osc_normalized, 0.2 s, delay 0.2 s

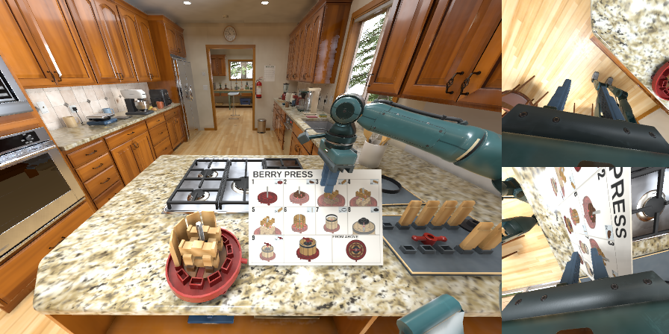R 421 -356 253, 1 1 -100, 94 -34 0, 22. L 377 424 270, -1 1 -100, 15 -99 -2, 52. Base. Camera 116 -29 525, 83 -28 -48, -31 -95 0

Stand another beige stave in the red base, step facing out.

[-0.084, -0.348, -0.015, -0.080, 0.026, 0.013, 0.48, 0.000, 0.000, 0.000, 0.000, 0.000, 0.000, 0.05, 0.000, 0.000, 0.000]
